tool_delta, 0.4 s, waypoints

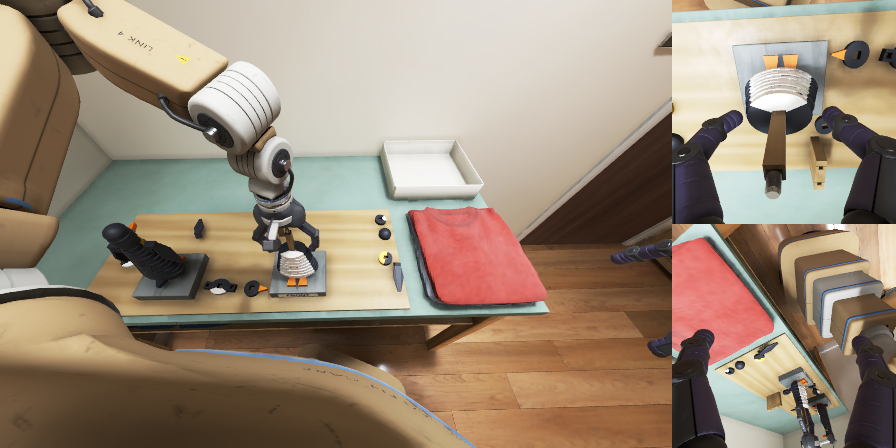R 406 293 108, -28 96 -1, -50 -15 -85, 126, tips 0 -74 146, 0 74 147. L -102 425 266, 1 100 0, -100 1 -2, 75, tips 0 45 146, 0 -47 146. Base. Head 20 52. Camera 1358, 0 79 61, 100 0 0

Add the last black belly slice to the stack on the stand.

R500500500500500500500 L500500499500500500496t500500500i500503500 B500500500 E499500
